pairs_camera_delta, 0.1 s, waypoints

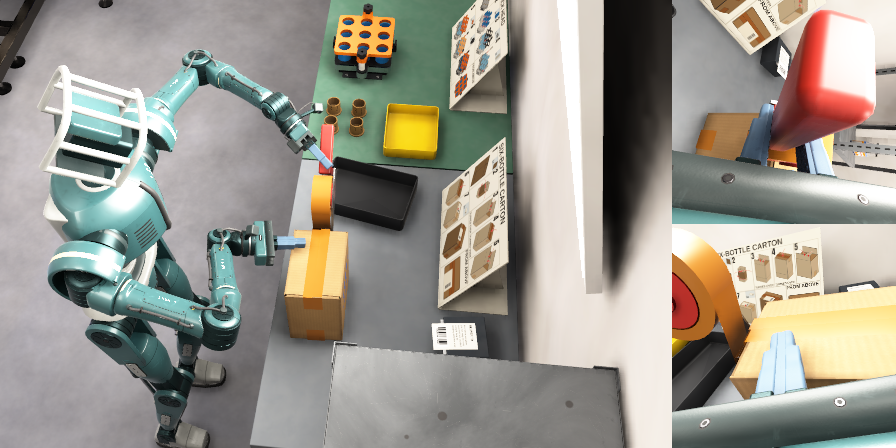R -91 49 1957, 98 0 20, 12 80 -59, 0. L -22 -158 2007, 67 74 -4, -6 0 -100, 22. Base. Camera 2703, -2 -59 -81

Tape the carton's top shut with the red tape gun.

R: position x=+1 y=+8 z=+7 rotation rx=-0.5 ry=-1.4 rz=+1.6 grip=+1 | L: position x=-2 y=+17 z=-10 rotation rx=+2.9 ry=+0.5 rz=+0.8 grip=-22 | base forward=+0 left=+0 turn_left=+0.0
